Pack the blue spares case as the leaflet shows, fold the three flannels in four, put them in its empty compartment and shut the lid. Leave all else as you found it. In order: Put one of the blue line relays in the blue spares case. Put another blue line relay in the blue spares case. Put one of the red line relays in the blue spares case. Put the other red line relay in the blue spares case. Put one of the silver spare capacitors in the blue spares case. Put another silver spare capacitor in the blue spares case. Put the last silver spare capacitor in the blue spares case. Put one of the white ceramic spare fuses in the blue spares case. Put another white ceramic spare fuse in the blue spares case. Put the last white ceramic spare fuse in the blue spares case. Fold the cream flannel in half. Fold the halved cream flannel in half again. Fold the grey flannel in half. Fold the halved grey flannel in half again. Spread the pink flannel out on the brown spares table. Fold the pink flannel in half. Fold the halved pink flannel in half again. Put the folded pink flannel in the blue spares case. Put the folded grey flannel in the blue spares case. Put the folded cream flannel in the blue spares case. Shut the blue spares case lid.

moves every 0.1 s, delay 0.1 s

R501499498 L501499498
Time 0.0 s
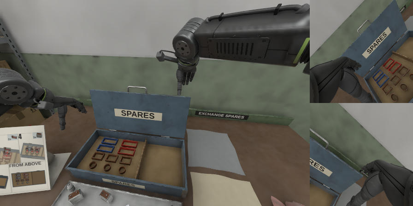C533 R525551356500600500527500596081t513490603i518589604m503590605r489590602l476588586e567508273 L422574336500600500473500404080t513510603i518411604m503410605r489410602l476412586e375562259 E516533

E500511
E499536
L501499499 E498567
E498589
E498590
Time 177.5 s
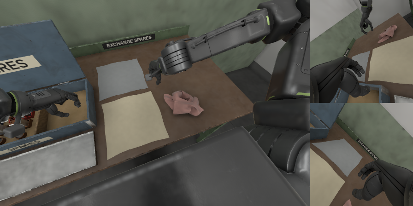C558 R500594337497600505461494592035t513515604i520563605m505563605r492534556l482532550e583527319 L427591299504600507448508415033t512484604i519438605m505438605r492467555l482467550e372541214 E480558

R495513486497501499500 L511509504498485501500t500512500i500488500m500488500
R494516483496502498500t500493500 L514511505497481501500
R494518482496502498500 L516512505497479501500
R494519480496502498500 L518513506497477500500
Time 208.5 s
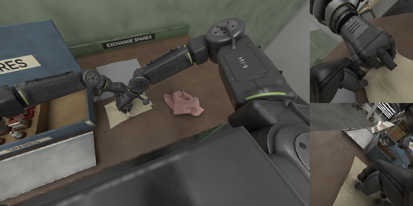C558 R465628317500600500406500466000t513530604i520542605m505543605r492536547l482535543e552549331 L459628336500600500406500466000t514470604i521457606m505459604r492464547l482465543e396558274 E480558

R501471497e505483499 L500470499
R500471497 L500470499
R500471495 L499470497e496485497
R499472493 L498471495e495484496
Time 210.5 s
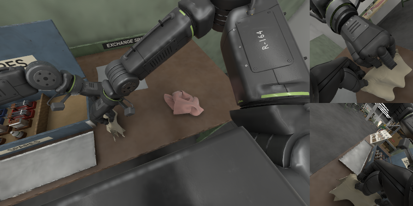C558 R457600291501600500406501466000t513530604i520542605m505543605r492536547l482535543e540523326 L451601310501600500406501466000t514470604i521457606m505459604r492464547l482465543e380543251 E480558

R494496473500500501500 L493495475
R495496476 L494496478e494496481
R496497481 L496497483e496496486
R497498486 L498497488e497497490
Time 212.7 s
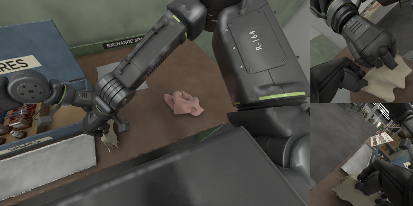C558 R456600281499600500406499466000t513530604i520542605m505543605r492536547l482535543e534522325 L450600300499600499406499466000t514470604i521457606m505459604r492464547l482465543e377541243 E480558

R520509506499500503500 L520509507499500504500
R520511506499500503500 L520510506
R521512506499500503500 L520511506500500503500
R520513506499500503500 L519513506499500503500
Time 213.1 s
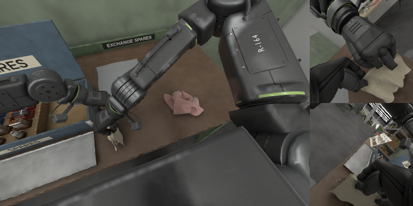C558 R461603283495600499406495466000t513530604i520542605m505543605r492536547l482535543e541527327 L455603302496600497406495466000t514470604i521457606m505459604r492464547l482465543e379540250 E480558

R519514505498500504500 L519514506499500504500
R518515505498500504500 L518514506499500504500
R518516505499500504500 L518515505499500504500
R518516505499500503500 L517515505499500504500e516499524
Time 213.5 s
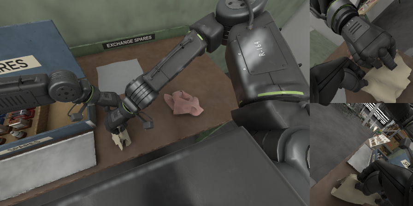C558 R468608285490599497406490466000t513530604i520542605m505543605r492536547l482535543e551535330 L462608304491599496406490466000t514470604i521457606m505459604r492464547l482465543e385541260 E480558

R518516505499500503500 L517515505e518500524
R517515504499500503500 L517515505499500503500
R517515504499500503500 L517515505499500503500
R517515505499500503500 L517515505499500503500
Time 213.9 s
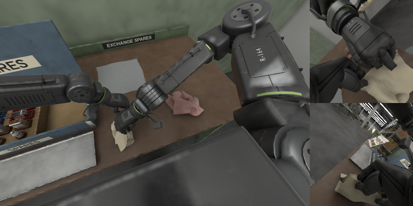C558 R473614287487599495407486466000t513530604i520542605m505543605r492536547l482535543e559542330 L467614306487599494407486467000t514470604i521457606m505459604r492464547l482465543e390541268 E480558

R517516505499500503500 L516515505500500503500
R517516505499500503500 L516515505500500503500
R517516504499500503500 L516515505499500503500
R517515505499500503500 L517515505499500503500
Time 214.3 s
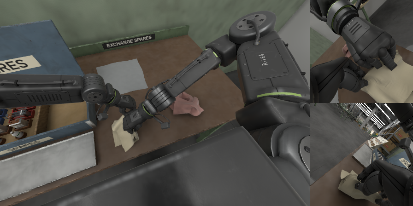C558 R478619289483598494408482466000t513530604i520542605m505543605r492536547l482535543e567546329 L472619308484598493407482467000t514470604i521457606m505459604r492464547l482465543e396543274 E480558

R517515505499500503500 L517515505499500503500
R517515505499500503500 L517516505500500503500
R516516505499500503500 L516516505499500503500
R516516504499500503500 L516515505499500503500
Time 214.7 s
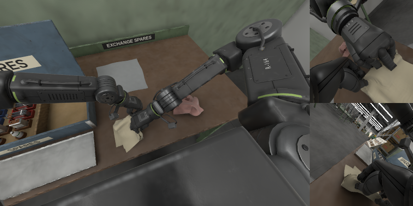C558 R483623291480598493408479466000t513530604i520542605m505543605r492536547l482535543e572549327 L477623310481598492408479467000t514470604i521457606m505459604r492464547l482465543e401545278 E480558

R516515504 L516515505499500503500
R515513504499500502500 L515513504500500503500
R513512503499500502500 L513511503
R510509502 L510509502500500502500
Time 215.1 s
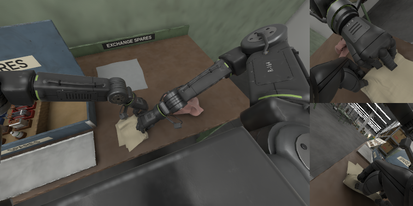C558 R488628293477597492409476467000t513530604i520542605m505543605r492536547l482535543e577551325 L482628311477597491409475467000t514470604i521457606m505459604r492464547l482465543e407548283 E480558

R507507501500500501500 L506507502
L503504501
R502502500
hold
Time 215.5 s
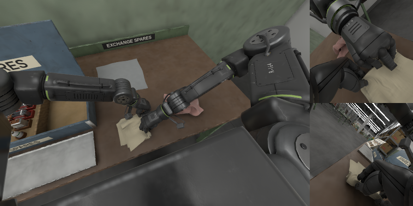C558 R490631293476597491409474467000t513530604i520542605m505543605r492536547l482535543e579552324 L484631312476597491409474467000t514470604i521457606m505459604r492464547l482465543e411550285 E480558

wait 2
R500499499t504531484i496485493m499486492r500500501 L500498499t503468484i494516492m499512492r500500501
Rt501513494i499500498m500500497r500500503l501499503 L501498499t501486494i498501498m500498498l501501503
R501497499t499491500i501517500m501517500r500498507l501498506 L502496500500500499500t499509500i501484501m500481501r500501504l501502506e500496500
R502496500501500499500t499482500i501522500m500522500r500499504 L502496500t498518500i500477500m500480500r500502504
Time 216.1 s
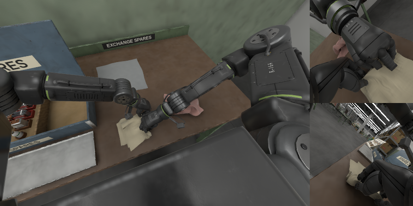C558 R491630294476597491409474467001t513531603i519544605m505545605r492536549l482534544e579551324 L484630312476597491409474467000t514468604i521455606m505456604r492464548l482466545e411550286 E480558

R503494500501500498500t499478501i500521499m500522500 L502494500501500498500t498523501i499479498m500478500
R503494500501500497500t500486501i500512500m500511501r500500502l500500502 L502494500501500497500t499514500i498488498m500489500r500500502
R502493499501500497500t500496500i500504500m500503500 L502493500502500497500t500505500i499497499r500500502l500500501
R501493499501500497500 L502493500501500497500
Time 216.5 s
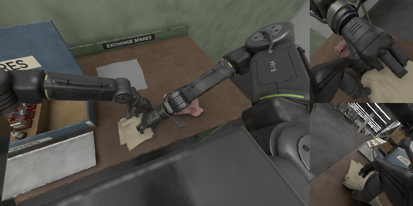C558 R492629294478597492409477467043t512512604i520567605m505567605r492535554l482533549e579548324 L485629313479597492409477467042t512488604i520433605m505434605r492465553l483467549e410549285 E480558

R501493499501500497500t500501500r500500501 L502493500501500497500i500501501r500500502
R502493499501500497500 L501493500501500497500t500499500
R502493499501500497500r500499501 L501493499501500497500
R501494499502500497500 L501494499r500501501
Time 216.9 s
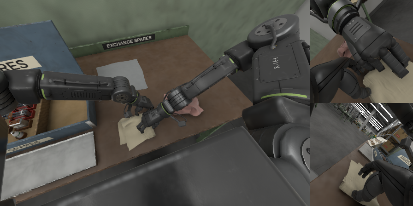C558 R492627294481598493408480466041t512512604i520566605m505566605r492535554l482533550e578546324 L486627313481598493408480467041t512488604i520434605m505434605r492465554l482467550e410549285 E480558

R500495498 L501495499501500498500
R500497499
R500498499
L500499499
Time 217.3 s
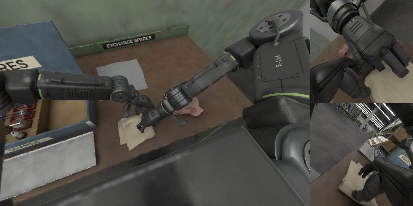C558 R493626294483598494408482466041t512512604i520566605m505566605r492534555l482533550e578543325 L486626313483598493408482466041t512487604i520434606m505434605r492466555l482467550e409548284 E480558

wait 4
R499500498
hold
hold
hold
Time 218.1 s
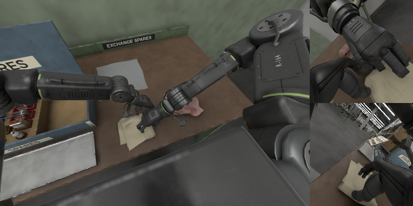C558 R493626294483598494408482466041t512512604i520566605m505566605r492534555l482533550e578543325 L486626313483598493408482466041t512487604i520434606m505434605r492466555l482467550e409548284 E480558

R502491499501501498500 L495492502501500498500
R504482501501502495500 L489485505502499496500
R507470505502503492500 L480474510503498494500
R508463510503505491500e494444488 L473468513503496492500
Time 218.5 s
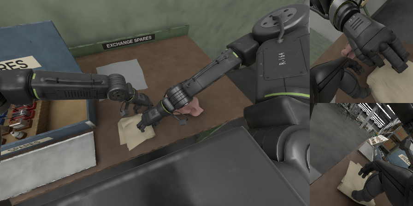C558 R493623294486599495407485467041t512512604i520566605m505566605r492534555l482533550e577541324 L484623315486599495407485466041t512487604i520434606m505434605r492466555l482467550e407548283 E480558

R508466515503510492500e511465485 L469468514503492493500
R507474520502516494500e527494484 L470473514503486494500
R508480525500521495500e536514485 L471479512502481496500e478487480
R509483530500523496500e536521486 L472483512502478497500e482487481
